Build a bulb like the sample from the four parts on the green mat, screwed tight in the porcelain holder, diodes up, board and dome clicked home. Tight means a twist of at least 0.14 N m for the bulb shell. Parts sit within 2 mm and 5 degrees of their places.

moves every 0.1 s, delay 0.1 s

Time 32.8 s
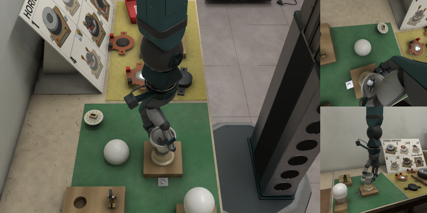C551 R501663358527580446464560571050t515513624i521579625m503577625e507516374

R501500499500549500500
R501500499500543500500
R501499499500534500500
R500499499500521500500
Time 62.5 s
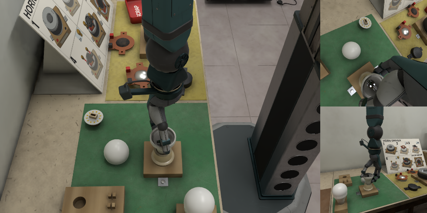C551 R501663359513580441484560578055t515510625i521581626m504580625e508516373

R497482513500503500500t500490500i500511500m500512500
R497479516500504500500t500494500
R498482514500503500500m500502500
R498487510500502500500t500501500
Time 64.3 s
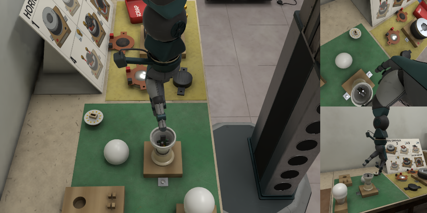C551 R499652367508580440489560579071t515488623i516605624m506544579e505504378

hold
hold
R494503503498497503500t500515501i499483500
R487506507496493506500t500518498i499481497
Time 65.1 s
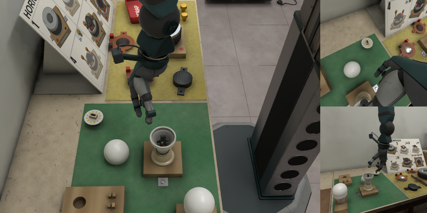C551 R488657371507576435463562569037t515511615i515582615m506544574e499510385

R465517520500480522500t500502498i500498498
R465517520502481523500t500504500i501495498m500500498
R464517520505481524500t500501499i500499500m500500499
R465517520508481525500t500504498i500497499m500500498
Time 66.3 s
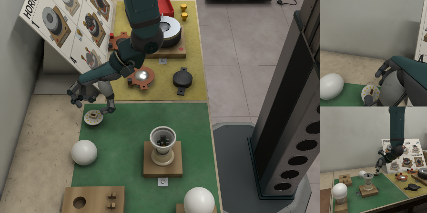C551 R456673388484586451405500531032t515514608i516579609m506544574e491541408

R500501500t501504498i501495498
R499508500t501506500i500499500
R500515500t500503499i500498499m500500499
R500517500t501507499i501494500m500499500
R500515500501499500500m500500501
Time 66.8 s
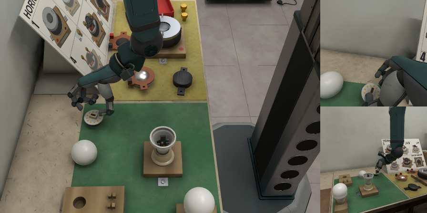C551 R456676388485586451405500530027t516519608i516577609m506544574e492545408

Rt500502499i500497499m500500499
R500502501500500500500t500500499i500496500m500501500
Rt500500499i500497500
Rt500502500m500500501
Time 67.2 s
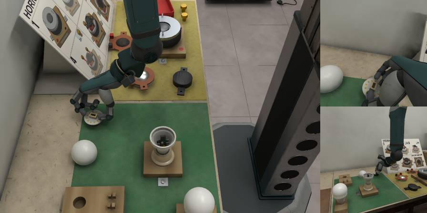C551 R456680388485586452405500530020t517523606i517571608m506544574e494548408

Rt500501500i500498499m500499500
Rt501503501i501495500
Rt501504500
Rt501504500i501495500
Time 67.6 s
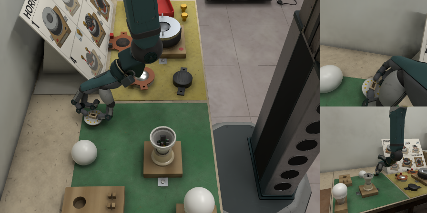C551 R456680388485586452405500530016t517524606i517567608m506543574e494548408

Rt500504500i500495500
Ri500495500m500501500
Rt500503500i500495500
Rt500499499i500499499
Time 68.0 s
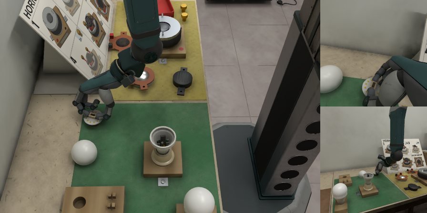C551 R456680388485586452405500530008t517529607i518560608m506543574e494548408

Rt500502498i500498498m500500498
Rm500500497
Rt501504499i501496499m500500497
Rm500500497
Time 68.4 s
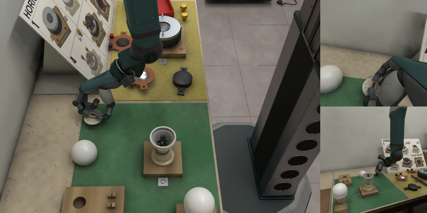C551 R456680388485586452405500530007t517530606i518560608m506544571e494548408

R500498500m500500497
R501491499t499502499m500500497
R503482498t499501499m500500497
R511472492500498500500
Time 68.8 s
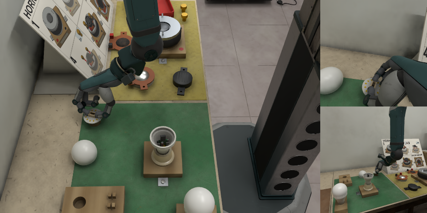C551 R456679388485586452405500530006t518531606i518561609m506544568e493547408

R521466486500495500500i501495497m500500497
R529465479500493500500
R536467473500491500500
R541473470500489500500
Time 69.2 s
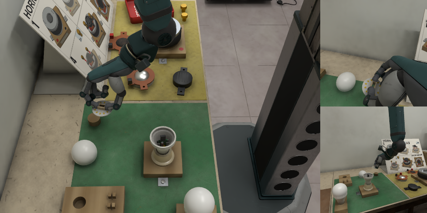C551 R466663382489586451402500522007t518531606i519560608m506544565e491533402

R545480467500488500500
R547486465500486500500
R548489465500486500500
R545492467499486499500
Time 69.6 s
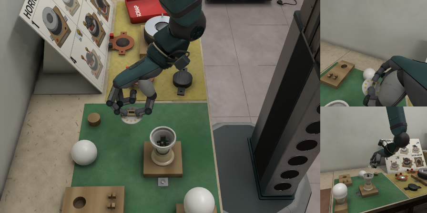C551 R486655368498587450400499503007t518531606i519560608m506544564e497525388

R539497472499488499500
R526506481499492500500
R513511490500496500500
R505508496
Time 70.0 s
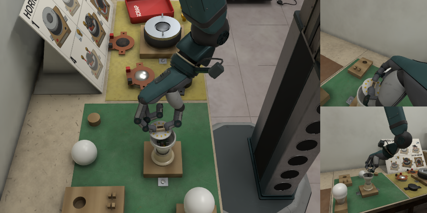C551 R500655359506586450401500488007t518531606i519560608m506544564e505526376

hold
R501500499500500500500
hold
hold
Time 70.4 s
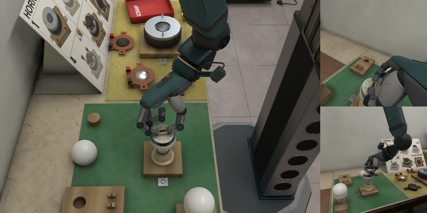C551 R501656358507586450401500487007t518531606i519560608m506544564e507528375

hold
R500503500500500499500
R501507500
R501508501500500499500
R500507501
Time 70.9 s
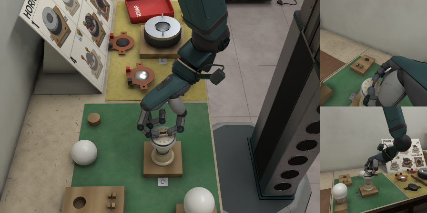C551 R501658358507586450401501487007t518531606i519560608m506544564e507529375

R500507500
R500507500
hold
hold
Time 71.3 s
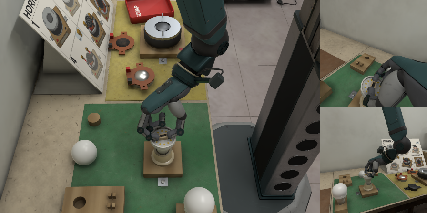C551 R501661358507586450401501488007t518531606i519560608m506544564e507531375

hold
Ri500498499
R500502500t499500500i500500501
Rt500498500i500502500
R500501500t500496501i500504500
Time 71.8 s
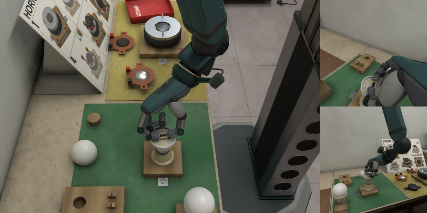C551 R501661358507586450401501488007t518530606i519561608m506544564e507531375

R500495500t500496500
R500488500
R500479500t499500500i499502500m500500503
R500475500m500500506
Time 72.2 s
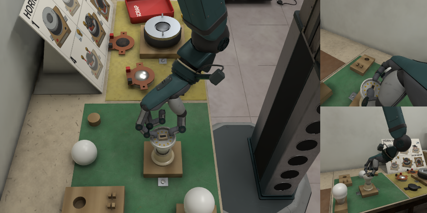C551 R501658358507587450401501488012t518527606i519564608m506544564e507529375

R500479500m500500506
R501485500t500501500m500500506
R501492500
Rm500500503
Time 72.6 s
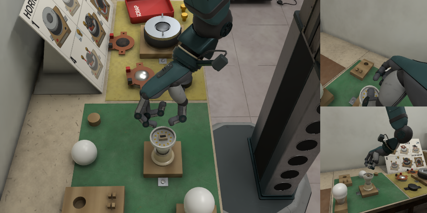C551 R501649358507587450401501488012t517528607i518566608m506544572e506520375

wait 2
Rt500499501i499501502m500500501
Rt501493509i499509511m499501512
Rt500482517i500524517m498514535
Rt499469515i502532513m498537546
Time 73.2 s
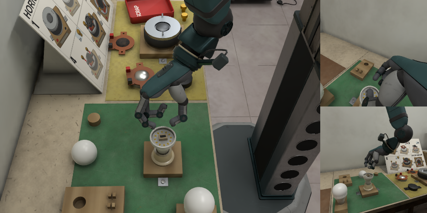C551 R501649358507586450401501488015t518526609i517568612m506543577e506520375

Rt500471508i504525505m499557536
Rt499478500m500542516
Rt498490499i502507499m500525502
Rt498495499i501504499m500512499
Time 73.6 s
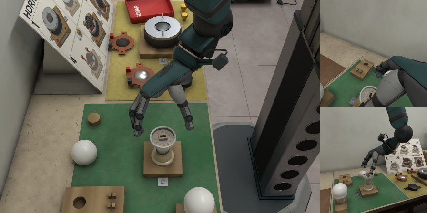C551 R501649358507586450401501488093t517491624i520602625m504597626e506520375

hold
hold
R500500499506494502500t500511501i500485501m500488500
R501500498512487504500i500484501
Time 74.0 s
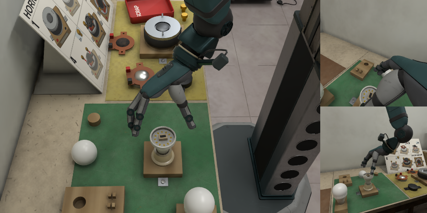C551 R501649358508587451401501486096t515488623i521605624m504605625e506520375

R503501496519479505500t500514500i500487500m500488500
R504502495525470507500t500510500
R504502495528463508500t500506500i500497500m500495500
R505502495529459508500i500499500m500499500
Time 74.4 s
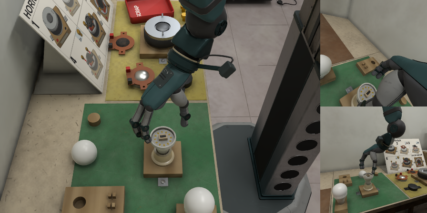C551 R502650358510598485413502451070t516505624i521589625m504591625e508513373

R506503495528456507500t500505500i500496500m500499500
R506503495526454506500t500501500i500499500m500497500
R506503496524453505500t500504500i500497500m500498500
R507503497523451504500t500499500i500501500m500497500
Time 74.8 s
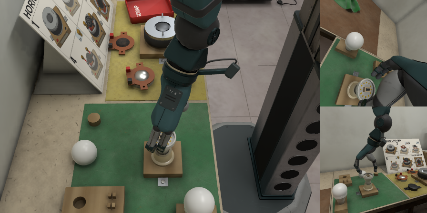C551 R504651358494596528461524411064t516508624i521586625m504588625e513506369

R507503497521450502500m500499500
R507503497520450500500
R506503498518450499500
R505503499516451498500
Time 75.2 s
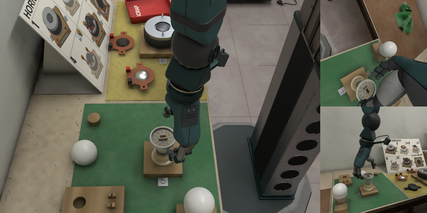C551 R505652357467585541521549415064t516508624i521586625m504587625e518505365

R503505500514454496500
R500509502511461495500
R493515504507477496500
R488520506
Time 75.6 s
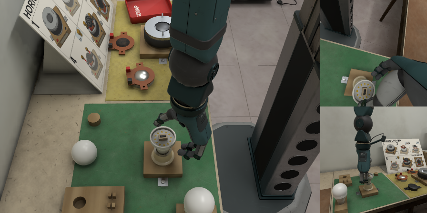C551 R505656357446580526571560463064t516507624i521587625m504587625e521508362

R487519507501501499500
R489515506500503500500
R494509503
hold
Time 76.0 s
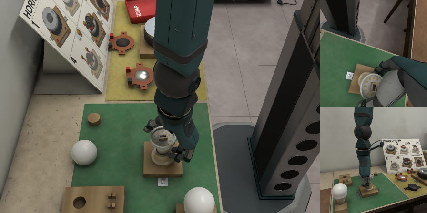C551 R500663360447580527571560464064t516507624i521587625m504587625e517516365

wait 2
Rt500505500i500495500m500495500
hold
Rt500505500i500495500m500495500
Rt500504500i500499500m500501500
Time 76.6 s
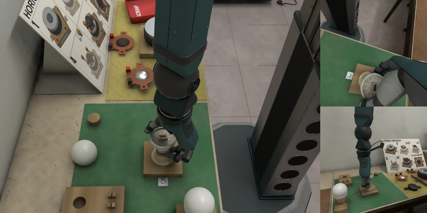C551 R500663360446580527571560464059t516510624i521583625m504585625e516517365

Rt500504500i500497500m500499500
Rt500507500i500495500m500498500
Rt500508500i500494500m500497500
Rm500496500
Rt500508499i500496499m500495499
Rt500510499i500495500m500494499
R500500500500506500500t500511499i500495500
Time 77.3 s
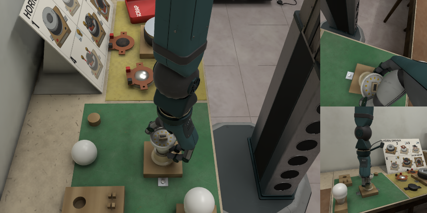C551 R500663360446580527571560464055t516513625i521579625m504585625e516517365

R500500500500518500500t500513499i500493500m500495500
R499500499500532500500t501514498i500491499m500497500
R499501498500544500500t502515498i499490499m500497500
R498501498500551500500t503516498i499489499m500497500
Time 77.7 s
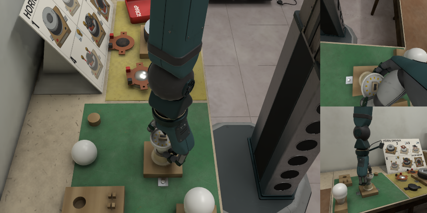C551 R500663360459580545554560441050t514514624i522579625m504579625e516517365

R498500498500553500500t504517498
R498501499500554500500t504518497i499488498m500497499
R497501499500555500500t503520497
R497500500500556500500
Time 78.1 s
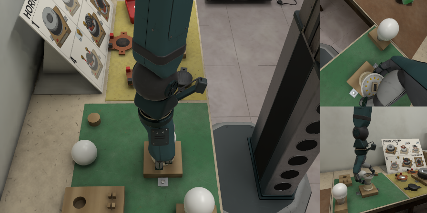C551 R501664360504580560495560420049t515514624i521578625m504578625e513519368

R498500500500556500500t503522496i499487498m500497499
R498501501500555500500
R498501501500554500500
R498500501500554500500
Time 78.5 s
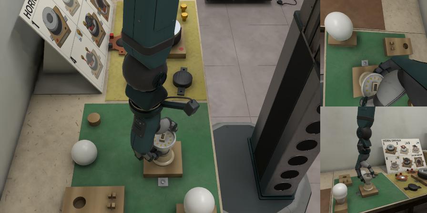C551 R502664360544580541442560445049t515514624i521579625m503578624e509519372

R498500502500554500500
R499501502500553500500
R499501502500552499500
R500501502501551499500
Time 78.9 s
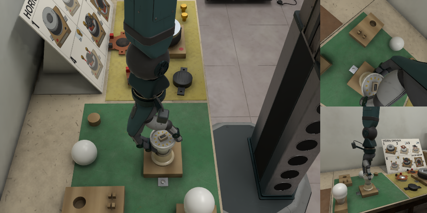C551 R502664359560580496420560505049t515515624i521579625m503578624e506518375

R500501502501551499500
R501501502500549500500
R501500501500545500500
R501500501500539499500
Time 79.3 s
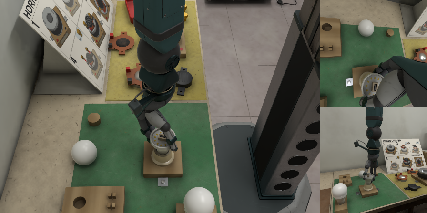C551 R501664358536580452451560563049t515514624i521579625m503578624e507517374

R501501501500530499500
R501501500500524500500
R501500500500521500500
R501500501500521500500
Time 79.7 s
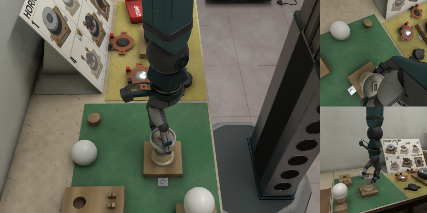C551 R501664358512580441483560578049t512515624i521579625m504579624e508517373

R501501501500521500500t508522497i499485498m501495500
R501501501500521500500
R501500500500521499500
R501500500500520499500t511523496
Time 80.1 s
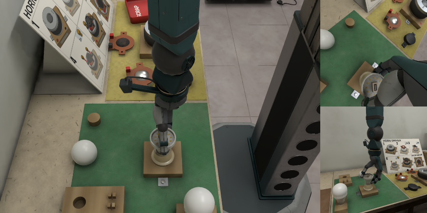C551 R501664358496580440505560580049t511515624i522578625m504579625e510516371

R501501500500519500500
R501501500500515500500t516522496
Rt518522496m499494499
hold
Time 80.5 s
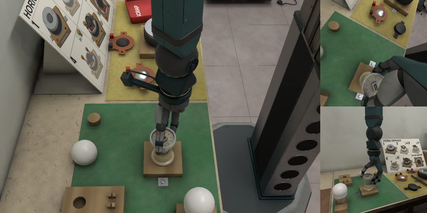C551 R500664358480580443526560575049t513515624i524578626m504580625e511516370

hold
R501500501t505511499i498493499m500497500
Rt499500500i500499500m501500500
Rt499498500i500502500m501502500
R502498502t500496500i500504500m500504500
R503492506500501500500t501490500i499511500m500511500
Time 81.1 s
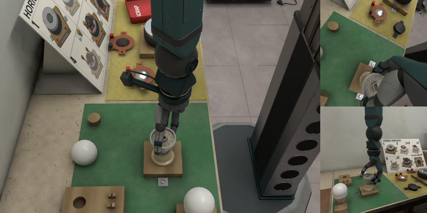C551 R500664358480580443527560575052t513513624i525579626m504581625e511516370

R504485511t502479499i498521499m500519500
R502478518498500502500i498516499m500514500
R496478521496497505500t501491500i498509500
R483490515493489510500
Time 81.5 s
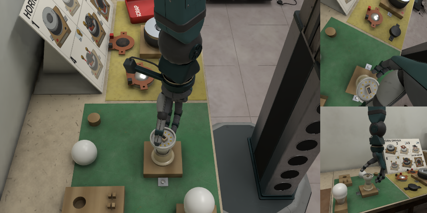C551 R501658363479579443526561575088t515495624i523598625m504597625e510510372

R471504508491481516500i499500500
R466511505493477519500
R464512504495477522500t500501500
R464512505497477524500
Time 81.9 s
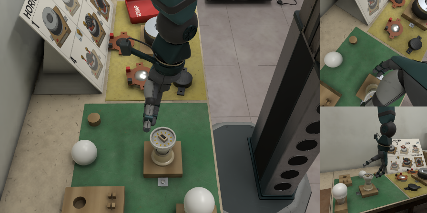C551 R491657367480568429494571570090t515494625i521599625m504599625e502513380

R465511505500477525500
R465510504503478526500
R464510503506478527500
R465510503508479528500
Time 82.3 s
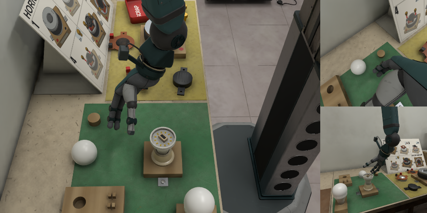C551 R476661368483561422446560559090t515495625i521599625m504599625e497526388

R467510503510481528500
R470509503511483527500
R473507502511486525500
R480505502509490519500
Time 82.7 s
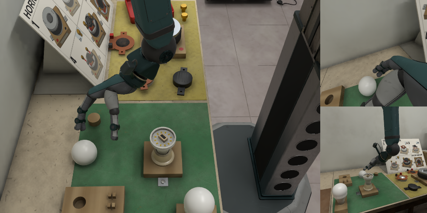C551 R463665368481564425416528546090t515495625i521599625m504599625e496539395

R487504501507494513500
R493503501504497507500
hold
hold
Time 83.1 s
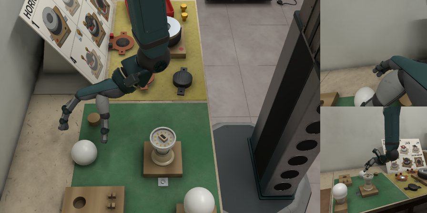C551 R455667369474567430406500535090t515495625i521599625m504599625e497546398

hold
R499508496500500500500t500502500i500497500m500499500
R497516493500499500500t500509501i500493501m500496500
R496519491500499500500t500503500i500497500m500498500
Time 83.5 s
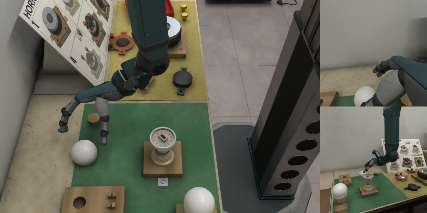C551 R455670368474567430406500534087t515496625i521597625m504598625e497548398

R497519491500499500500t500510501i500493501m500495500
R498516493500499500500t500501500i500498500m500498500
R498512495500499500500t500497499i500502500m500499500
R498506497t500495499m500501500
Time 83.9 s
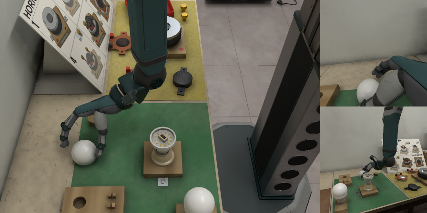C551 R454677364476567430405500532075t515503625i521592626m504594625e501556398

R499502499
Rm500501500
hold
Rt500505500i500496500m500495500
hold
